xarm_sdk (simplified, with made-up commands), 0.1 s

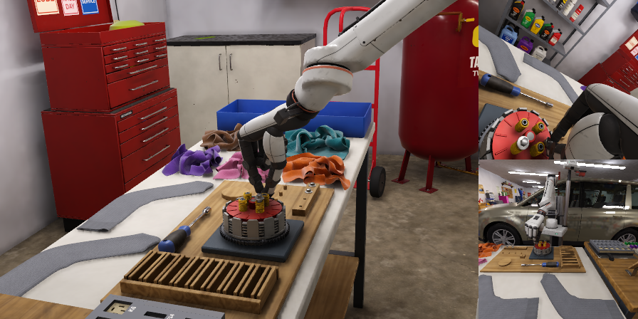R 635 98 114, 7 -8 -99, 100 -6 8, 0, tips 21 54 177, 23 78 179, 9 62 103, -14 57 92, -30 55 83. Base. Camera 11 933 506, 61 -74 -30, -78 -63 -4
arm.set_servo_cartesian([635.4, 98.0, 113.8, 175.6, 4.2, 86.2])
arm.set_gripper_position(0)
arm.move_thumb(21.2, 53.9, 176.7)
arm.move_index(22.9, 77.6, 178.7)
arm.move_middle(8.9, 61.8, 103.3)
arm.move_ring(-13.9, 57.3, 92.2)
arm.move_little(-30.4, 55.4, 83.3)
base.move(0.0, 0.0, 0.0)

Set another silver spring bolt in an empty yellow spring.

arm.set_servo_cartesian([639.1, 90.7, 116.9, 175.6, 4.2, 86.2])
arm.move_thumb(21.4, 55.4, 176.1)
arm.move_index(23.0, 76.4, 178.4)
arm.move_middle(8.9, 61.8, 103.8)
arm.move_ring(-14.0, 57.5, 91.5)
arm.move_little(-29.5, 55.4, 82.5)
base.move(0.0, -0.1, 0.0)
